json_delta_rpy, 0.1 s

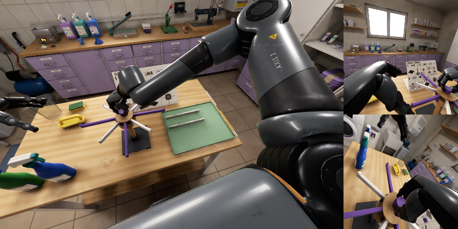R 536 67 285, 1 -1 -100, 68 73 0, 22, tips 16 28 123, 25 66 124, 6 67 124, -13 41 58. L 539 333 378, 7 -69 -72, -99 7 -16, 96, tips 17 13 122, 29 -106 123, 6 -107 125, -18 -107 121. Base. Head -20 52. Camera 121 -26 716, 58 -21 -78, -34 -94 0

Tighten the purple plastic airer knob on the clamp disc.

{"right": {"position": {"x": 0.1, "y": 0.3, "z": -0.1}, "rotation": {"roll": 0.0, "pitch": 0.0, "yaw": -10.6}, "grip": 0.08}}
